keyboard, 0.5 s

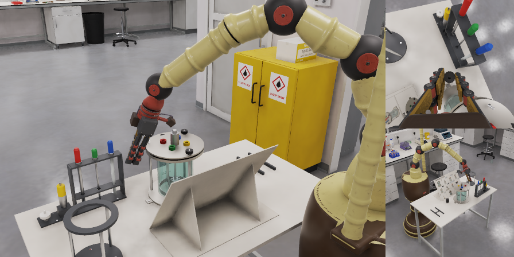R -200 590 1084, -36 92 11, -23 -21 95, 24. Base. Camera 810, 0 41 91, 100 -1 0

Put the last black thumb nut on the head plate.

> d9 r46 w24 i5 q25 l11 x23
